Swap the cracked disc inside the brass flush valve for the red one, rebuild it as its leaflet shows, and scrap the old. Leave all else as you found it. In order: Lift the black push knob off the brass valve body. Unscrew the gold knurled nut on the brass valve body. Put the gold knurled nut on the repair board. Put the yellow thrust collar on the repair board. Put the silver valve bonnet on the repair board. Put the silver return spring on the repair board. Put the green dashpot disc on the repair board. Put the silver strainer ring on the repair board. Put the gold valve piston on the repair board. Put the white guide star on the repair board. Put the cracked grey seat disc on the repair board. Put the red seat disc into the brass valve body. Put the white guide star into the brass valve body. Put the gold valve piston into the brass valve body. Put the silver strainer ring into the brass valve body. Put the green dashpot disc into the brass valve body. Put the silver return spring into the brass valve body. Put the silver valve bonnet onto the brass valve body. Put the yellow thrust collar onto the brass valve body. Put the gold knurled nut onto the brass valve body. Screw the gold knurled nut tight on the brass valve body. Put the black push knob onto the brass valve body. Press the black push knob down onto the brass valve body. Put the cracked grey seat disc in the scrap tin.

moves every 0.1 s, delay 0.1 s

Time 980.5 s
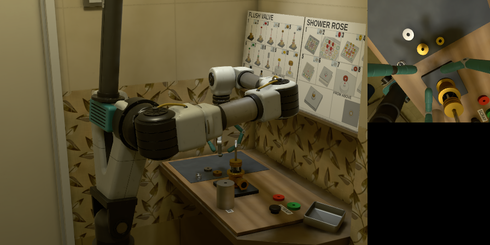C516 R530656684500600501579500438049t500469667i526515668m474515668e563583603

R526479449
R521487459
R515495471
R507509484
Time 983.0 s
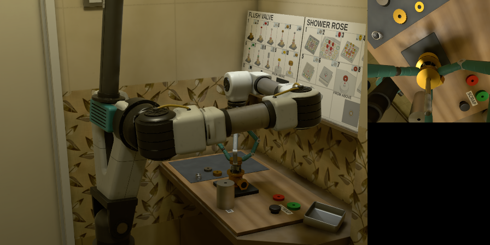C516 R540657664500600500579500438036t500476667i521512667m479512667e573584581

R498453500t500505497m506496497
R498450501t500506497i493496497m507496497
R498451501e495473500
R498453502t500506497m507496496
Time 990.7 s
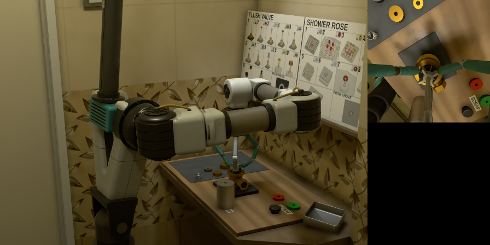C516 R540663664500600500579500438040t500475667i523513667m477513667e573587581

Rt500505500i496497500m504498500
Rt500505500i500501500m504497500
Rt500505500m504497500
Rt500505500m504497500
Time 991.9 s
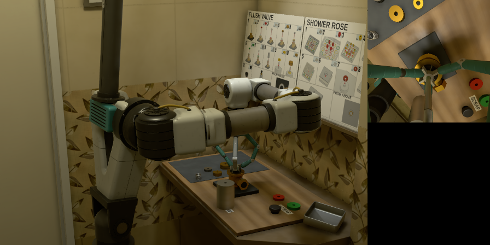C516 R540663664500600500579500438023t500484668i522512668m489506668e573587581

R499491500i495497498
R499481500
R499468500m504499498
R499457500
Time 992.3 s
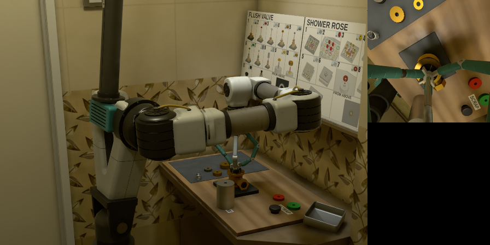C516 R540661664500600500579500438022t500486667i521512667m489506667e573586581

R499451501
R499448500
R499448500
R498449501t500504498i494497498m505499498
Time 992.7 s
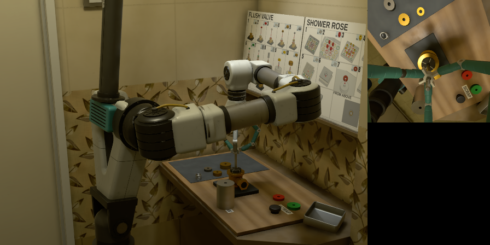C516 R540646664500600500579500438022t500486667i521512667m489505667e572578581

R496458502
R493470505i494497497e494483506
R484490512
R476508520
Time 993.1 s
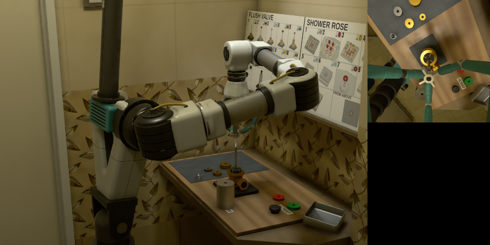C516 R539632664500600500579500438021t500486666i521512667m489506667e570571582

R466525528
R460535533
R456542536
R456544536
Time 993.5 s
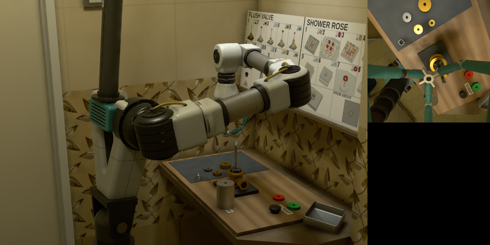C516 R532636671500600500579500438021t500486666i521512667m489506667e567573592

R457547535
R457547535
R458549534
R459549533
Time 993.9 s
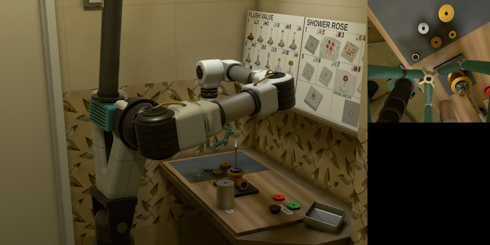C516 R517653685500600499579500438021t500486666i521512667m489506667e559580607

R462551531
R465549528
R473543521
R482535514
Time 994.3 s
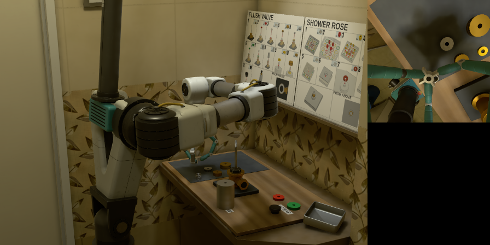C516 R505670696500600499579500438021t500486666i521512667m489506667e550590620

R491524507
R495515503
R498508500
R499504499t500502499i495498498m504499498
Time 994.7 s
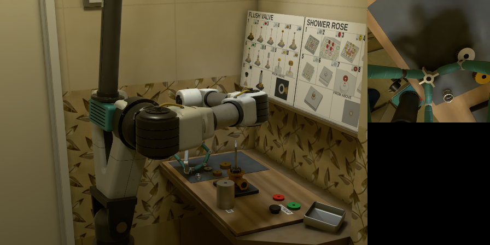C516 R500680700500600500579500438021t500486666i521512667m489506667e546595624

R500502499t500501500i498499500m502500500
Rt500499500i501500500m499500500
Ri501500500m499501500
R499499500t500498500i502501500m498501500
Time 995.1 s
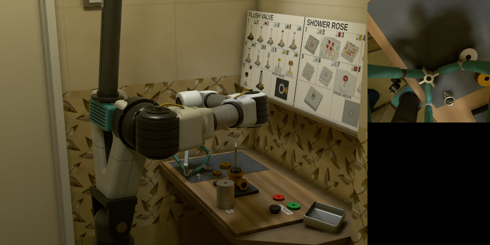C516 R500681700500600500579500438023t500486667i522513668m488506667e546596624

Rt500497500i502501500m498502500
Rt500493500i504502500m495503500
Ri502501500m494504500
Ri500500499m495503500
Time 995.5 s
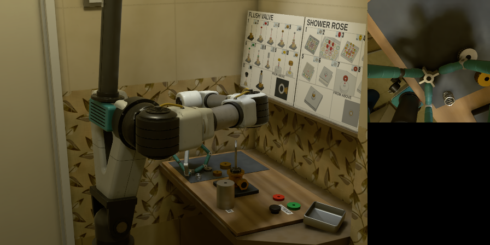C516 R500681700500600500579500438030t500482667i525514668m486508667e546596624

Rt500498501i497499500m497502500
Rt500495501i501500500m495503500
Rt500494500m495503500
Rt500496500i501500500
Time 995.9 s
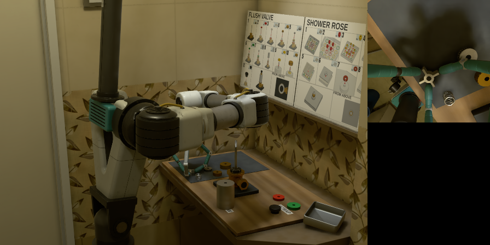C516 R500681700500600500579500438038t500476668i524514668m480512667e546596624

Ri499500500
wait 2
R499498500
R500497501
R500491501
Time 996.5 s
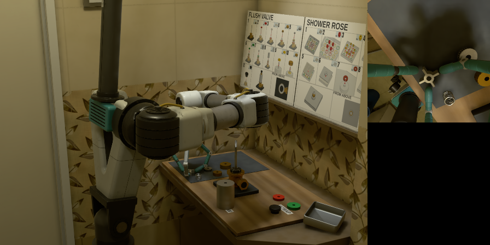C516 R500681700500600500579500438044t500472667i525514668m476514668e546596624

R500483500t500499500m499501500
R505470495
R512460488
R523456479
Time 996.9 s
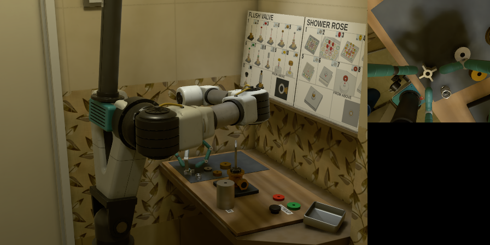C516 R501675699500600500579500438045t500471668i525514668m475515668e546593624

R532457471
R539461466
R542465463
R544470460
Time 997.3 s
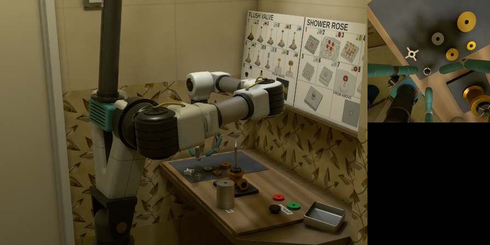C516 R512661690500600501579500438045t500471668i525514668m475515668e555586614

R546475459
R547481458
R547486458e526493450
R543496461e523497451
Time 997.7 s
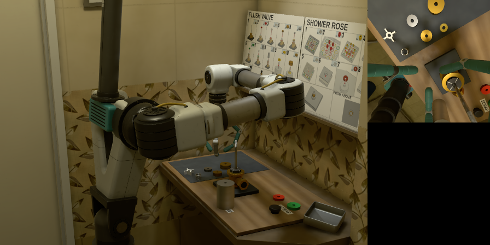C516 R527653676500600501579501438045t500471668i525514668m475515668e566581598

R538507466
R526521477
R514531487
R505533495
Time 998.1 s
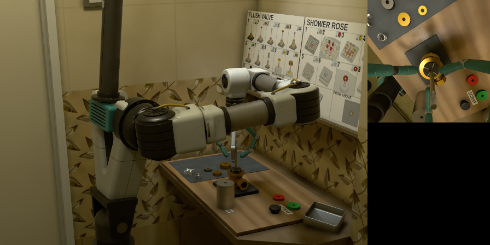C516 R539656665500600501579501438045t500471668i525514668m475515668e572581583

R500527499
R499517500
hold
hold
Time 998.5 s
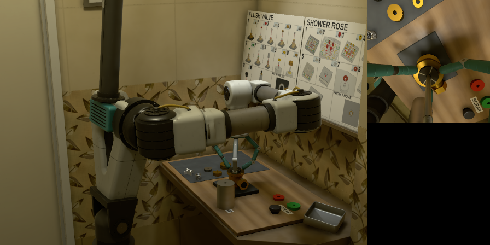C516 R540665664500600500579500438045t500471668i525514668m475515668e573587581

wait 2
Rt500505500i496497500m504497500
hold
Rt500505500i496497500m504497500
Rt500505500i495498500m504498500
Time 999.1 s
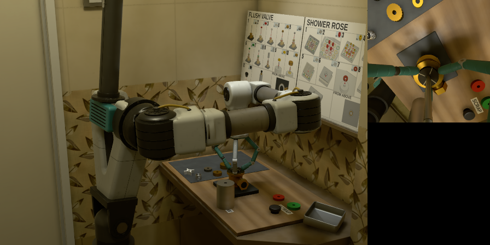C516 R540666664500600500579500438038t500475667i522512668m478513668e573587581

Rt500501500i499500500m505498500
Rt500499500m501500500
Rt500503498i497498498m503498498
Rt500505497i494497497
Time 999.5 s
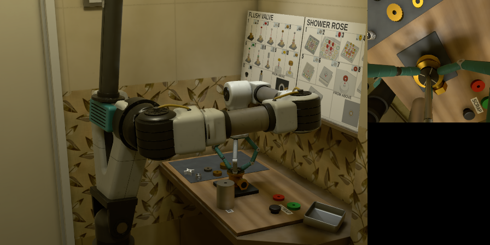C516 R540665664500600500579500438034t500476668i521512668m481511668e573587581

R499495501t500505498i495497498m503498498
R499488501
R499477501
R498466500
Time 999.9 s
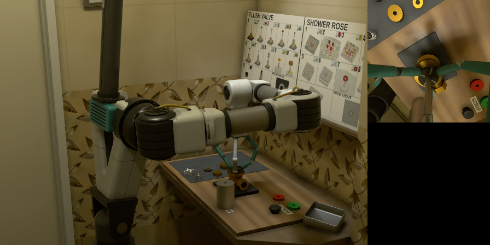C516 R540664664500600500579500438033t500478667i520512667m481511667e573586581

R498457500
R498453500
R499451500
R499451500
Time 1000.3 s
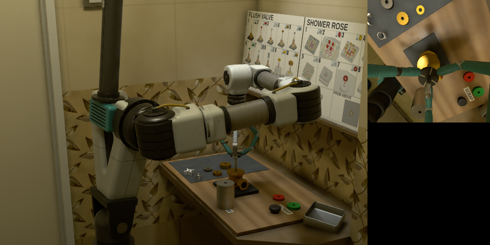C516 R540650664500600500579500438033t500478667i520512667m481511667e572580581

R499453500
R498458500
R500471496
R503487490
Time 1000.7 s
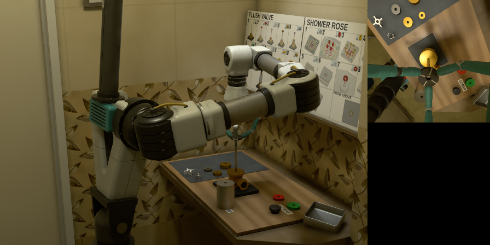C516 R540635664500600500579500438033t500478667i520512667m481511667e571573581

R507506480e507503479
R511523471e511511469
R514536464
R515545461
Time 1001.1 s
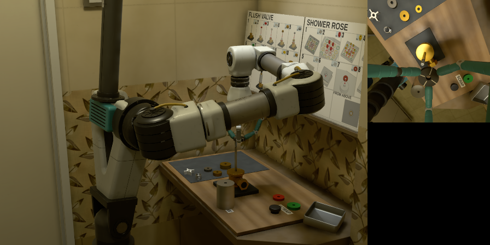C516 R543638657500600500579500438033t500478667i520512667m481511667e572572575

R515549460
R515551460
R515553461
R514553463i497496498m503497498
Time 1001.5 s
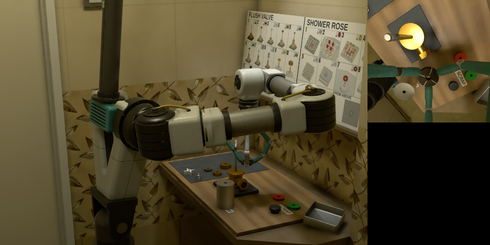C516 R548654643500600500579500438033t500478667i520512667m481511667e576581561

R513553465
R511551469
R508546475e499520474
R505536484
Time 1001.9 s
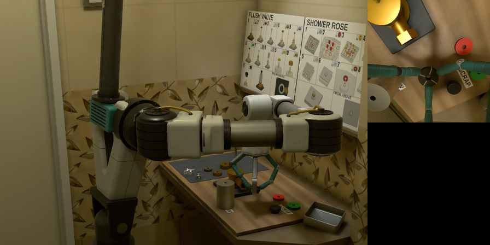C516 R552672632500600500579500438033t500478667i520511667m481511667e577591548

R502525492
R500516498
R499510499
R499505500
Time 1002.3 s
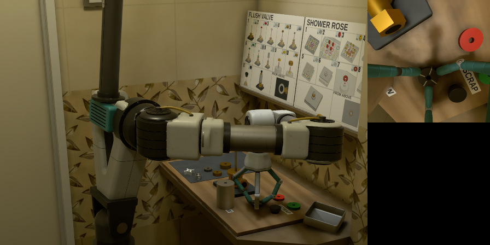C516 R553681629500600500579500438033t500478667i520511667m481511667e576595544

Rt500502499i498498499m502499499
Rt500501500i499500500m501500500
Rt500499500i501500500m499500500
Rt500498500i502501500m498501500
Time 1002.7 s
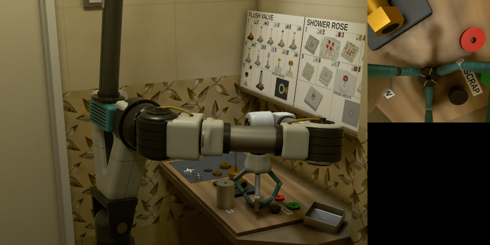C516 R553682629500600500579500438034t500477667i520512668m480512667e576596544

Rt500497500i502501500m498501500
Rt500497500i503501500m497501500
Rt500496500i503502500m496502500
hold
hold
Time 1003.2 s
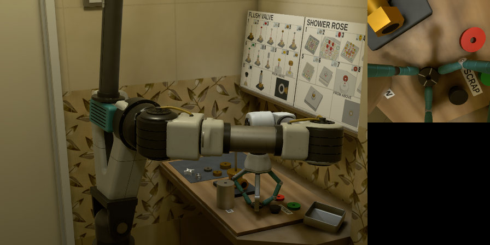C516 R553682629500600500579500438041t500473667i524513668m477513667e576596544

hold
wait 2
R499492501m500501500
R500484501
R504472505
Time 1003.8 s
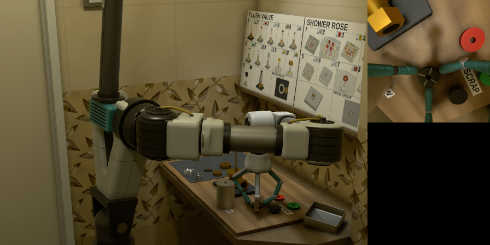C516 R553682629500600500579500438045t500471667i525514668m475514667e576595544

R511465509
R524468520
R535478528
R541494532
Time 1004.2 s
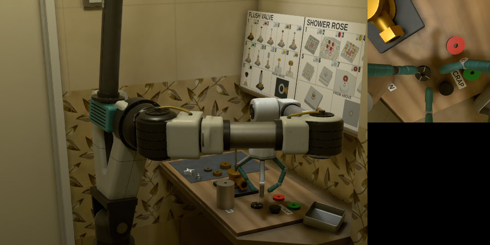C516 R558671633500600500579500438045t500471667i525514668m475515667e577591545

R540508532
R530516524
R519517515
R508512507
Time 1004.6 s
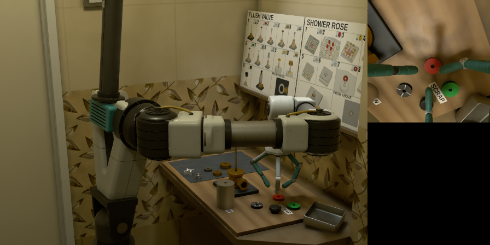C516 R570673641499600500579500438045t500471667i525514668m475515667e577592553

hold
hold
hold
R499499500
hold
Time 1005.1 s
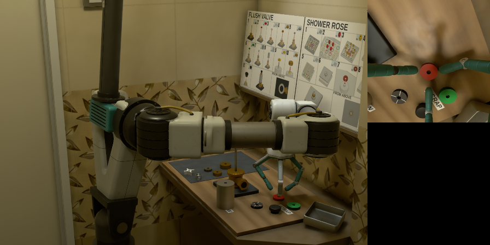C516 R573676643500600500579500438045t500471667i525514668m475515667e577594554

R499502500
R499507500e500501500
R499511500
R499513500
R498511500
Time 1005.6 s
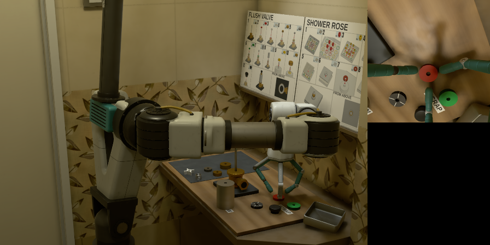C516 R573678643500600500579500438045t500471667i525514668m475515667e577594554

R498508500
R499505500
R499503500
R499502500
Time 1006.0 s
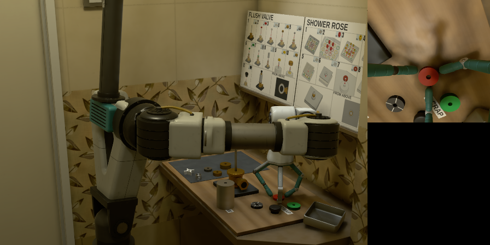C516 R573682643500600500579500438045t500471667i525514668m475515667e577596555

hold
Rt500503500i497499500m502498500
Rt500505500i495498500m504497500
hold
Rt500505500i496497500m504498500
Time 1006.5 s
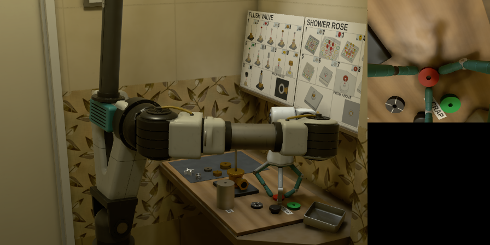C516 R573682643500600500579500438040t500474667i523513668m477513667e577596555

Rt500504501i496497500m504498501
Rt500500501i500499499m504498500
Rt500501499i498499498m502499498
Rt500504497i494497496m504497496
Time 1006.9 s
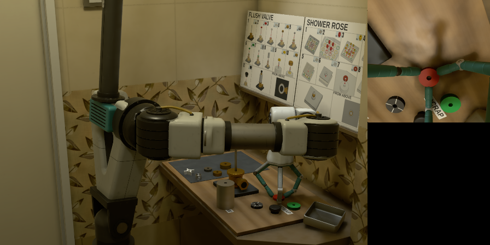C516 R573682643500600500579500438034t500477668i520511668m480511668e577596554

R499499500t500505497i493497497m505497497
R499492501
R498481501
R497465502t500504499
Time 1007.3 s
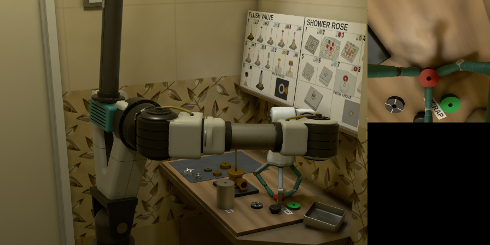C516 R573682642500600500579500438032t500477666i519511667m480511667e577596554

R494451503
R488441507
R480438511
R472439516
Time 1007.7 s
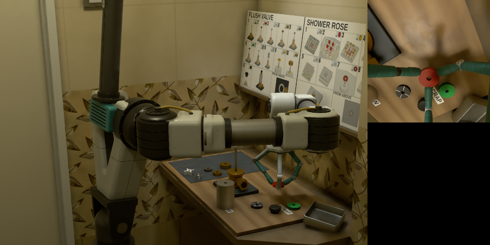C516 R572669643500600500579500438032t500477667i519511667m480511667e577590555

R465442520
R460446524e494472529
R456451526e492473533
R452456528e489473538
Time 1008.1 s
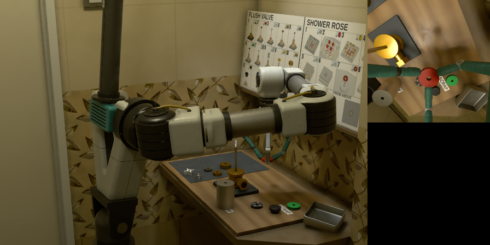C516 R562649650500600500579500438032t500477667i519511667m480511667e576581562

R450461529
R453471527
R459482524
R472496516
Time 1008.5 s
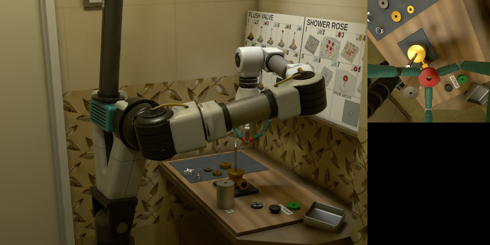C516 R549637658500600500579500438032t500477667i519511667m480511667e572572575

R484506509
R493508503
Rt500504498i495497498
hold
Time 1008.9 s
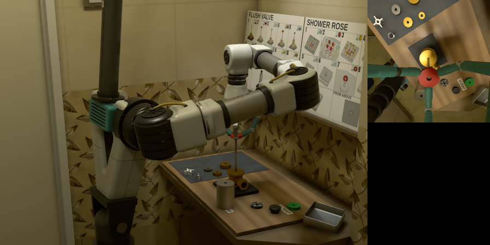C516 R540636664500600500579500438032t500477667i519511667m480511667e571572581

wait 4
R498499501
hold
hold
R498501501
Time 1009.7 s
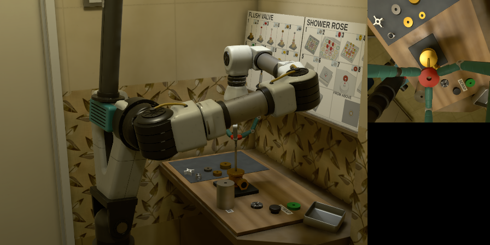C516 R540637664500600500579500438032t500478666i519511667m480511667e571572581

R498503501
R498506501
R498508501
R499513501
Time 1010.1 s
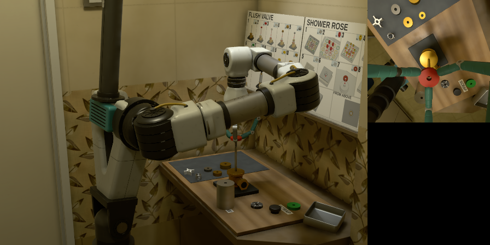C516 R540638664500600500579500438032t500478666i519511667m480511667e571573581

R499519501
R499529500
R499537500
R499543500i496496499m506497497
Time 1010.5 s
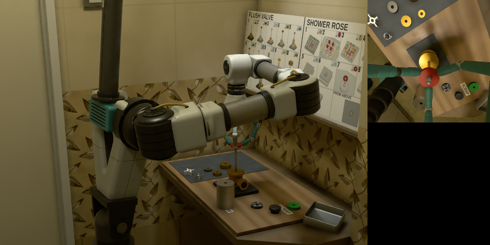C516 R540645664500600500579500438032t500478666i519511667m480511667e571576582

R499544500
R498540500
R499534500
R499523501
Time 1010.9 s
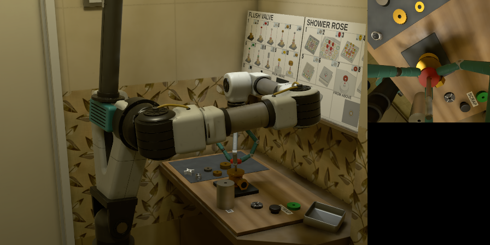C516 R540660664500600500579500438032t500478666i520510668m481511666e572583582

R499515500i494498498
R499508501
R499505500t500503499i496498498m504498498
Rt500501500i499499500m502499500
